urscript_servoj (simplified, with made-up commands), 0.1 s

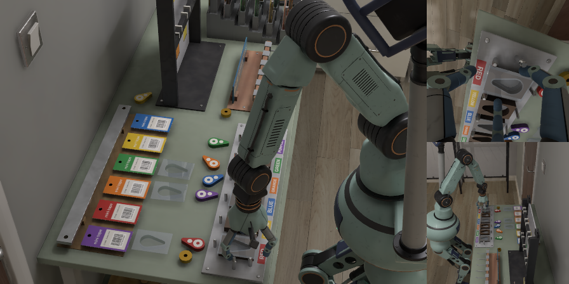R joints -34 22 132 -13 19 59, 272 205 839, 0 1 -100, 98 -22 -1, 85, tips 0 -51 147, 43 25 147, -44 25 147. Torso joints 255. Base. Camera 163 1198 2121, 14 -72 -68, -98 -18 0
servoj([-0.5918, 0.3853, 2.2990, -0.2323, 0.3355, 1.0276])
rq_move(103)
set_thumb([0.000, -0.051, 0.147])
set_index([0.043, 0.025, 0.147])
set_middle([-0.044, 0.025, 0.147])
set_torso([0.255])
set_base([0.000, 0.000, 0.0000])

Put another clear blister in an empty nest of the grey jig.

servoj([-0.5689, 0.3698, 2.2483, -0.1887, 0.3984, 0.9549])
rq_move(102)
set_index([0.044, 0.025, 0.147])
